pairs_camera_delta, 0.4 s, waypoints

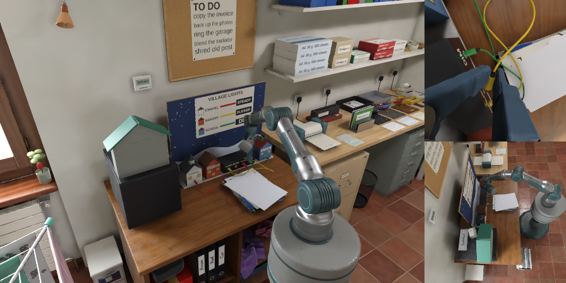R 231 108 1815, 0 93 37, -10 37 -93, 10. Base. Camera 1106, -1 -86 -50

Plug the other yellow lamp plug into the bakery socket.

position x=-118 y=+42 z=-61 rotation rx=-7.2 ry=+16.5 rz=+13.3 grip=-3 | base forward=+0 left=+0 turn_left=+0.0
